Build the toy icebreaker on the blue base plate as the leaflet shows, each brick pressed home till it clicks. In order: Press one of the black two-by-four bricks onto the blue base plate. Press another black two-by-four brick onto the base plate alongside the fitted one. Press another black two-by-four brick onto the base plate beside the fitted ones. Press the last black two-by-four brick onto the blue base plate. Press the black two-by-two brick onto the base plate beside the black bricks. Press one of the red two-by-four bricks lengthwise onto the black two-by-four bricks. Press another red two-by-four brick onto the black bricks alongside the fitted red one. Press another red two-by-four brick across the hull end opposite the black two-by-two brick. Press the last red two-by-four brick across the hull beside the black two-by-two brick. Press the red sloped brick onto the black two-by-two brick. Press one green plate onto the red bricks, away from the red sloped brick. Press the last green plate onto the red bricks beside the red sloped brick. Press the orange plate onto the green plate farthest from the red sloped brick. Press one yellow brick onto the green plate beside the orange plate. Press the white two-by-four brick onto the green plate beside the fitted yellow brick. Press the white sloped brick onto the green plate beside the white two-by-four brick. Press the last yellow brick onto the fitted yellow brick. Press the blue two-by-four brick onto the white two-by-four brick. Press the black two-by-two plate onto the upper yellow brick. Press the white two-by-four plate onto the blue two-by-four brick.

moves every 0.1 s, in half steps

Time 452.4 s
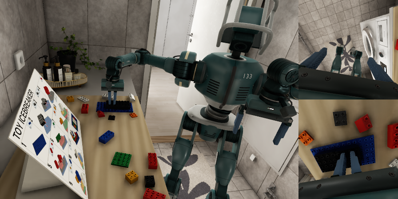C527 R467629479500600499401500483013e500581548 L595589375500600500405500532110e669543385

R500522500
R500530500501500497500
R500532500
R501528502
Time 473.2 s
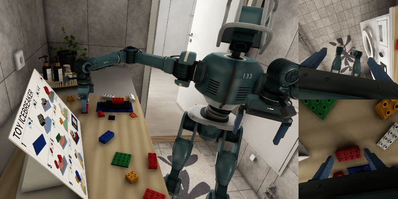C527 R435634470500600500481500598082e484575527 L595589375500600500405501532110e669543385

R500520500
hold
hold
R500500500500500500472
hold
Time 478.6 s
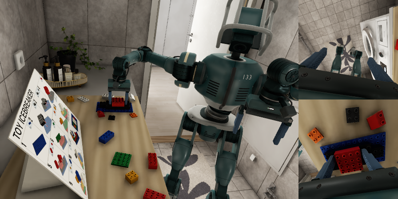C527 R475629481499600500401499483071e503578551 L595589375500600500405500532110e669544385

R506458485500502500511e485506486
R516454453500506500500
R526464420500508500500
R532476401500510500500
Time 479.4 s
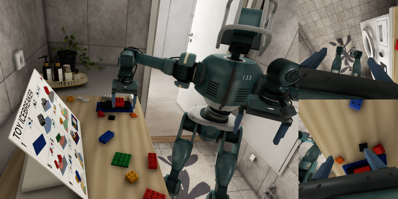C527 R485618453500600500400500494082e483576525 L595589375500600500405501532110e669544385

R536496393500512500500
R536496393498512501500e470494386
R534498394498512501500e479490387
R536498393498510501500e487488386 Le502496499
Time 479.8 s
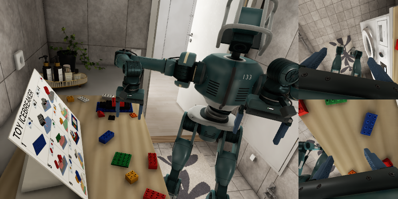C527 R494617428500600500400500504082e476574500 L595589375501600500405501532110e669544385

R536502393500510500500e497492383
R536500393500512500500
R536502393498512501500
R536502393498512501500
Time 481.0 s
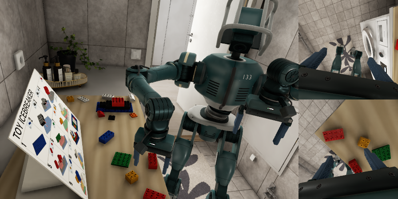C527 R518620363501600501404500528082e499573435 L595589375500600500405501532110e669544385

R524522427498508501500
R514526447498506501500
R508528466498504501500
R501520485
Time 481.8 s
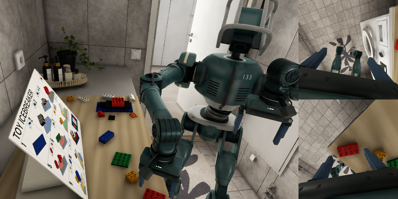C527 R522626350500600500405500533082e512575425 L595589375500600500405501532110e669544385

R500542500
R500548500
R500536500
R500520500
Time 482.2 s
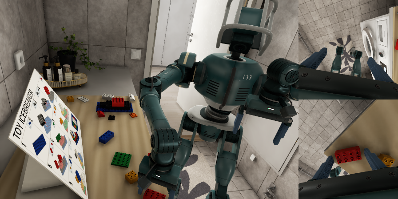C527 R522635350500600500405501533082e512579425 L595589375500600500405500532110e669544385

hold
hold
R500500500500502500472
hold
hold
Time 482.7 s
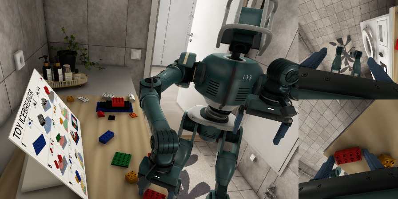C527 R522635350500600500406500533073e512580425 L595589375500600500405500532110e669544385

hold
hold
hold
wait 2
R497478516500504500500
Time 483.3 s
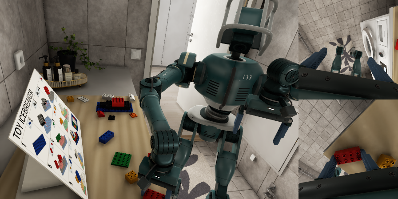C527 R522635350500600500406500533062e512580425 L595589375500600500405501532110e669544385

R492458534500510500500
R484450565500516500500
R480458591502520499500e415478573
R475466608502524499500
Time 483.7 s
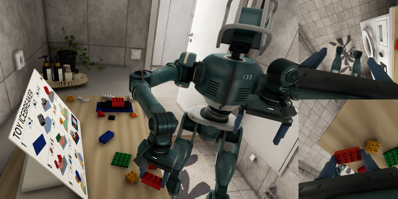C527 R519627363500600499410500543062e499576436 L595589375500600500405500532110e669544385

R474472610502526499500
R474478612502526499500
R474480612502524499500
R474482612502524499500
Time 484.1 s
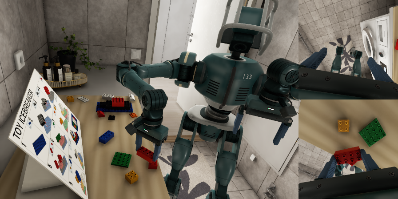C527 R513622385500600499419500558062e484574455 L595589375500600500405500532110e669544385

R475482614502524499500
R475486614502524499500
R475486614502524499500
R473488615502524499500
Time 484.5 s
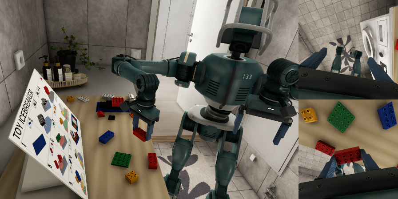C527 R508619409500600499430500572062e476574477 L595589375500600500405500532110e669544385

R472490613502524499500
R472492613502524499500
R475494614502524499500
R475496614500524500500
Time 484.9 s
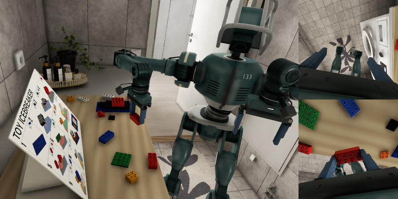C527 R502617429500600500442500581062e476574503 L595589375500600500405500532110e669544385

R474498612500524500500
R472500613502526499500e546512626
R474500612502524499500e560518621 Le498506501
R474504612502524499500e572520619
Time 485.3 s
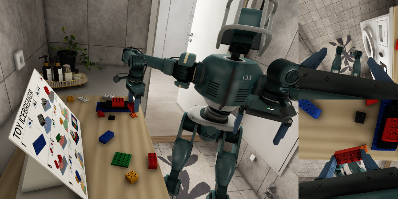C527 R496617453500600499457501590062e485576529 L595589375500600500405500532110e669544385

R474508612502524499500e583512609
R475516608502524499500e591500602
R478520598500522500500e592486587
R481526582500518500500e582490568
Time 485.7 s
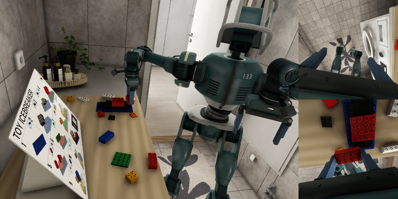C527 R490620478501600499475501597062e504577551 L595589375500600500405501532110e669544385

R485528562501514502500e563500544 Le498504501
R489532537500510500500e538502525
R496530518500506500500e519502513 Le499502498
R498518507
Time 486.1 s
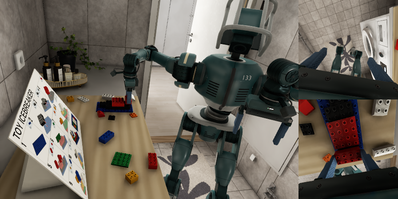C527 R488626487501600499483501599062e513577558 L595589375500600500405500532110e669545385

R500506500501502502500
hold
R500500500
Re502490499
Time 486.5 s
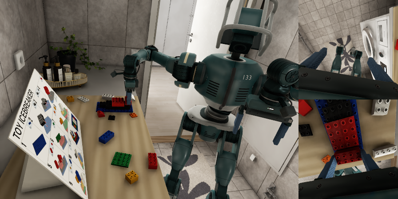C527 R488627487500600500484500599062e513577558 L595589375500600500405501532110e669545385

R494502500
R489504497500498500500
R491506497
R496504499
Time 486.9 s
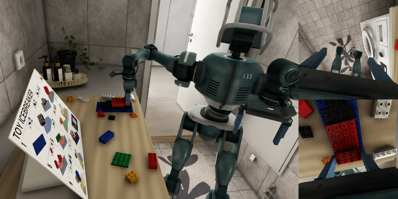C527 R486628487500600500483500599062e512575558 L595589375500600500405501532110e669544385

R500504500
R500506500
R500512500
R500516500
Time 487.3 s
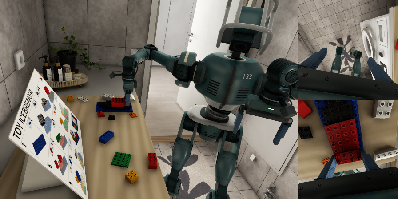C527 R486629487500600499483501599062e512575558 L595589375500600500405500532110e669544385

R500520500501500497500
R500526500
R500524500
hold
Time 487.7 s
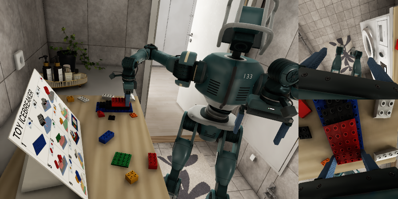C527 R486630487500600500483500599062e512575558 L596589375500600500405500532110e669544385

hold
R500510500
R501502502500500500500
R500500500
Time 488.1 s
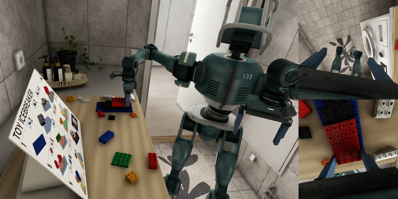C527 R486630487500600500483500599062e512575558 L595589375500600500405501532110e669544385

R500500500500500500510
R500500500500500500509
hold
hold
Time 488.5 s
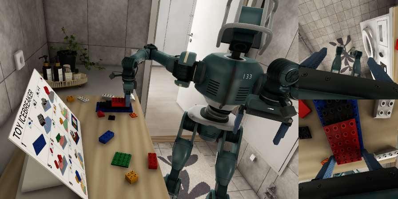C527 R486630487500600500483500599071e512575558 L595589375500600500405500532110e669544385

R500494500
R501474497
R503454489500500500511e487504492
R515450457500502500500
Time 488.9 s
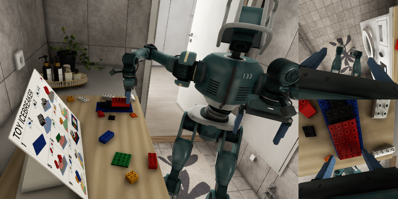C527 R486625486500600500483500599072e511575557 L595589375500600500405500532110e669544385

R525460422500504500500
R532472401
R536480393500504500500
R537488395500504500500e410500395
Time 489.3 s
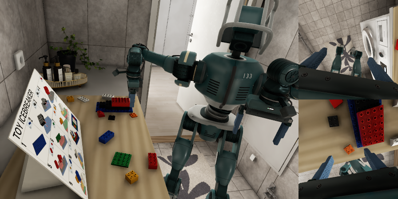C527 R493618468500600500486500599082e494573542 L595589375500600500405501532110e669544385

R537492395500504500500
R535496391499504498500
R537498391499504498500
R537500391500504500500
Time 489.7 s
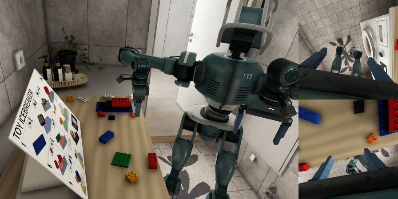C527 R502616443501600500489500599082e479574517 L595589375500600500405501532110e669544385

R536502393498504501500
R536504393498504501500
R536504393498504501500e490500377
R536506393500504500500e500500380
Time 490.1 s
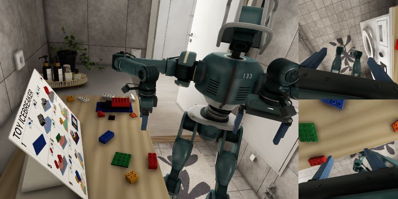C527 R509617423500600500492500600082e475575489 L595589375500600500405501532110e669544385

R537510395500504500500e511500387
R535514396498504501500
R534516400498504501500
R530522412
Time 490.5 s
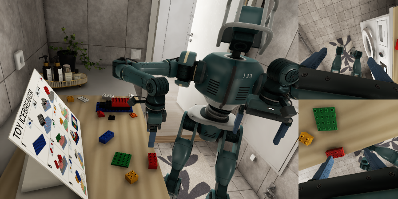C527 R518620400500600501495499600082e479575466 L595589375500600500405501532110e669544385

R526524426498502501500
R516528448498502501500
R509530470
R502522487
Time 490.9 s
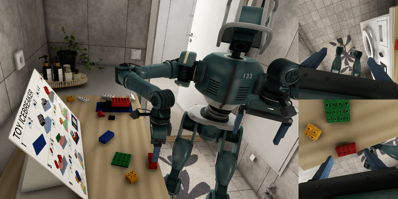C527 R521626390500600500496500600082e484578456 L595589375500600500405501532110e669544385

R501508496
hold
R500500500
R500504500
R499522496
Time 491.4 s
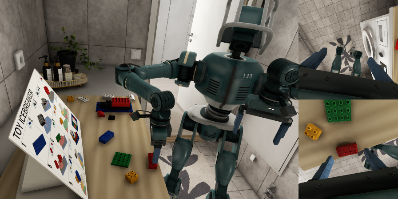C527 R521626390500600500496500600082e484578455 L595589375500600500405500532110e669544385

R498540494
R499546496500498500500
R499538498
R500522500
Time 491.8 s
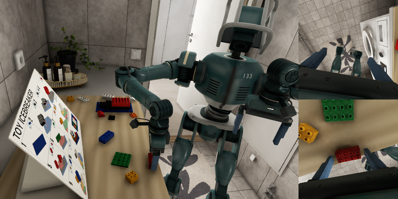C527 R521634389500600500495500600082e485582455 L595589375500600500405500532110e669544385

R500508500
hold
R500500500500500500472
hold
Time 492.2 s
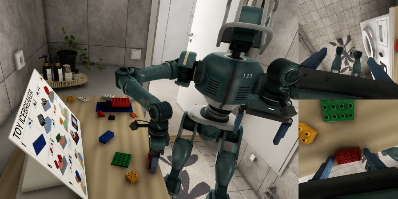C527 R521636389500600500495500600077e485582455 L595589375500600500405500532110e669544385

hold
hold
hold
hold
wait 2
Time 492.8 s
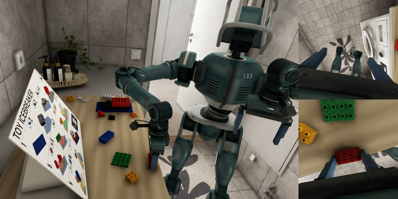C527 R521636389500600500495500600062e485582455 L595589375500600500405500532110e669544385

R494474508500500500490
R488450521500498500500
R471438546
R458446569500498500500
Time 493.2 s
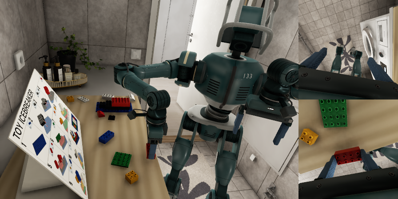C527 R517626395500600499494501600062e482579460 L595589375500600500405500532110e669544385

R446454585499496498500
R444466592
R443474593502496499500
R441480594
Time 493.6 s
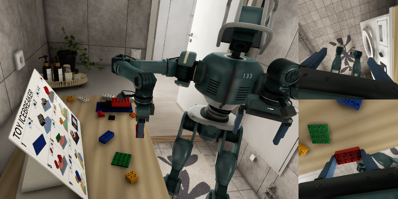C527 R505619414500600499491501600062e476576480 L595589375500600500405500532110e669544385

R441484596502496499500
R440488598
R440492598502496499500
R439494596
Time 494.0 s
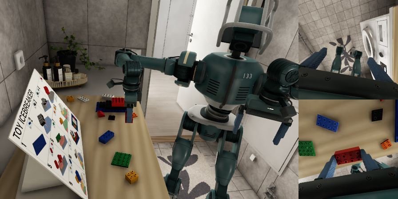C527 R492617434501600500489500599062e476574504 L595589375500600500405500532110e669544384

R441496596501496502500
R439498596e534496602
R440502598500496500500e542500594
R441504596e546502586
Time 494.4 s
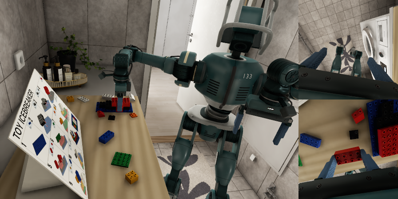C527 R479617454501600499486501599062e483573526 L595589375500600500405500532110e669544385

R439506596502498499500e548500579
R441510594502496499500e549498570
R444514591e545498559
R448518585501496502500e545498552
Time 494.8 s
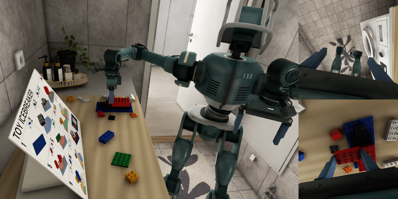C527 R467619473501600500485500599062e493573541 L595589375500600500405500532110e669544385

R458524569e533502535
R469530553e526504527
R482530527
R491528511
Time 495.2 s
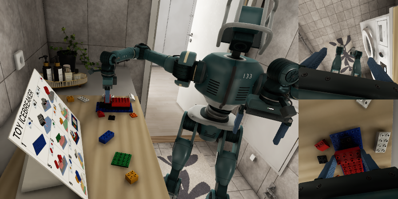C527 R461625482501600500484500599062e499573547 L595589375500600500405500532110e669544385

R499518503
R500506500
hold
R500500500
hold
R506502500500498500500
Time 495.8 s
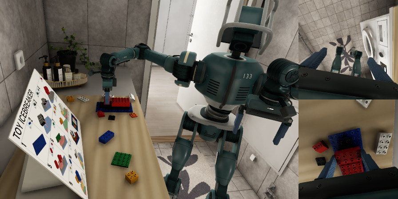C527 R461627482500600500484500599062e499573547 L595589375500600500405500532110e669544385

R513504502
R511506501
R504506501
R500506500
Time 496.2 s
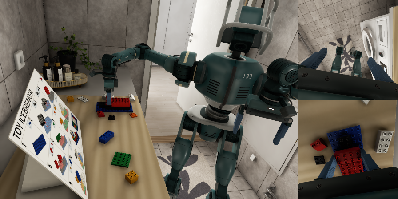C527 R463628482500600500483500599062e500573548 L595589375500600500405500532110e669544385

R500506500
R500510500
R500516500
R500522500
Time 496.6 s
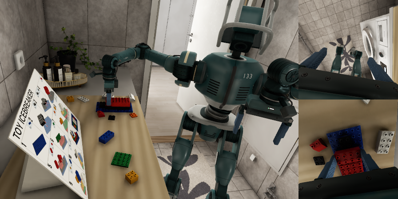C527 R463629482500600500483500598062e500573548 L595589375500600500405500532110e669544385

R500526500499500498500
R500526500
R500522500
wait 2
R500512500
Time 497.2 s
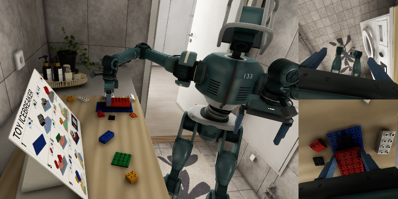C527 R463630482500600500483500598062e500573548 L596589375500600500405500532110e669544385

R500502500
R500500500500500500500
R500500500500500500510
R500500500500500500509
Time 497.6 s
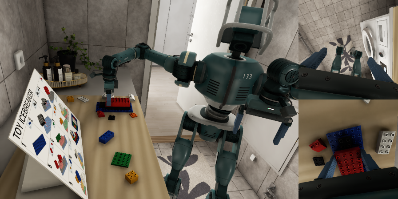C527 R463630482500600500483500598068e500573548 L595589375500600500405500532110e669544385

hold
hold
R500496500
R499474496500498500500
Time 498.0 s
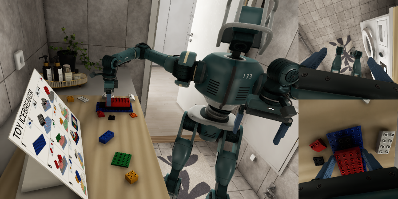C527 R462629482500600500483500598071e500573548 L595589375500600500405500532110e669544385

R496454489500494500470e491504492
R487456456499482498500e466508467
R478472423499470498500
R475494411502468499500
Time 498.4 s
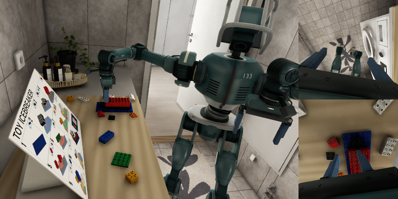C527 R459621471501600500468501595041e493573542 L595589375500600500405501532110e669544385

R478512423502472499500
R484524446500478500500
R489530468498484501500
R496520487499492503500
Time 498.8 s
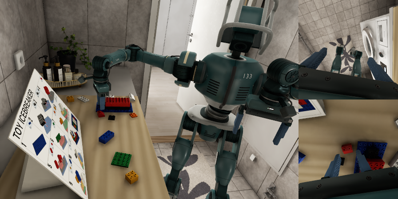C527 R457626461501600500455500589041e486573531 L595589375500600500405501532110e669544385

hold
hold
R500500500
R500504500
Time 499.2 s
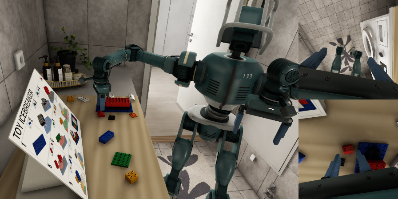C527 R457626461500600500454500589041e486573531 L595589375500600500405500532110e669544385

R502524499
R503542501
R503546501
R501536502500502500500
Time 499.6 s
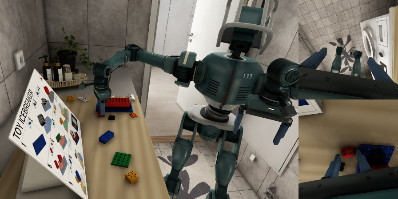C527 R457633461500600500454500589041e486573531 L595589375500600500405500532110e669544385

R500522500
hold
hold
R500498500500500500481
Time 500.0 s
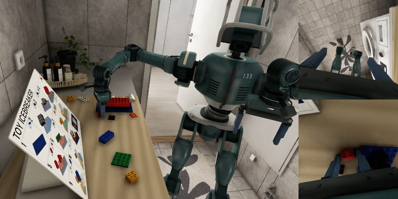C527 R457636461500600500455500589041e486572531 L595589375500600500405500532110e669544385

hold
hold
hold
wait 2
R500490500500484500500
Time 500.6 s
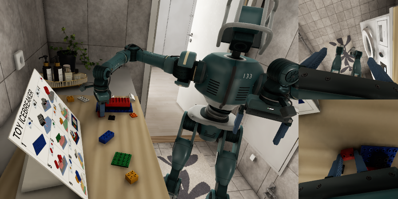C527 R457636461500600500455500589030e486572531 L595589375500600500405500532110e669544385

R501478502499464498500e501506504
R499472503499446498500e501508504
R499474504500436500500
R498476507500430500500
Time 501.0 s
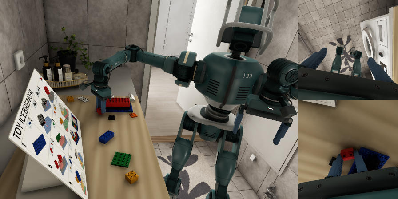C527 R457631461501600500432501573030e486573531 L595589375500600500405500532110e669544385

R499476509500430500500
R497476511500428500500
R498478513500426500500
R497480516500428500500e505506509
